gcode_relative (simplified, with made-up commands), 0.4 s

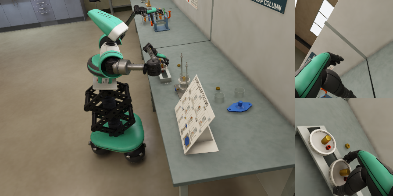R 475 12 861, 6 -16 -99, 94 35 0, 77, tips 15 3 125, 24 95 126, 6 95 126, -10 40 63, -21 40 57. L 550 410 1146, 48 25 -84, -85 -7 -51, 96, tips 15 12 123, 21 -106 124, 4 -106 125, -13 -107 122, -28 -104 102. Base. Camera 150 -1623 1740, 8 81 -58, 98 -18 -11

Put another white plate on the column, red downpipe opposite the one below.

T1 G91 G1 X0.5 Y-0.2 Z34.8 A0.0 B0.0 C0.0 S61.6
T1 M100 (thumb) -0.1 0.9 -1.3
T1 M100 (index) 0.2 -3.4 0.0
T1 M100 (middle) -0.1 -2.6 0.0
T1 M100 (ring) 0.1 -0.1 -4.4
T1 M100 (little) -0.6 0.0 -1.6
